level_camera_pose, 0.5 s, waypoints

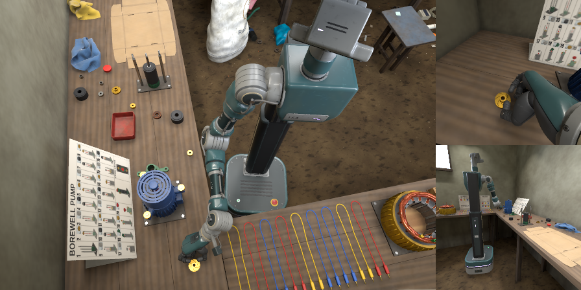R -57 1205 86, 6 87 -49, -99 1 -11, 11, tips 17 28 106, 17 66 108, 6 43 74, -10 40 66, -21 39 59. Base. Camera 2036, 2 90 43, 100 -3 0
R486801272506587451401501489011t500500500i500500500m500500500r500500500l500500500 B500500500

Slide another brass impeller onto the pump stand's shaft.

R486808268504587450400501493011
